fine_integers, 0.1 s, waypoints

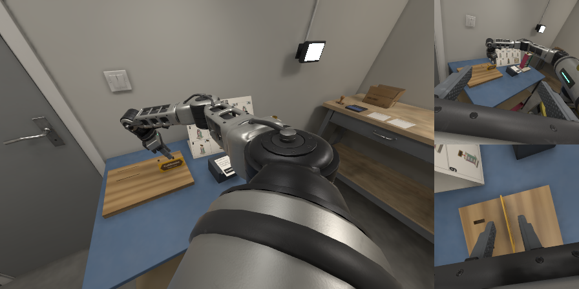R 484 -449 130, -28 -32 -91, -76 65 0, 38. L 375 247 496, 7 -98 -16, -99 -8 7, 110. Base. Head -66 37. Camera 76 -79 558, 33 -73 -60, -91 -41 0
48401,-44926,13002,11381,-24839,2515,3813,37548,24693,49577,14214,-12287,11242,11000,0,0,0,-11498,6427

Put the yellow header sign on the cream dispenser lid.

49034,-44381,12432,11651,-24681,2652,3813,37538,24663,49625,14210,-12290,11242,11000,-59,-6,4,-11474,6422
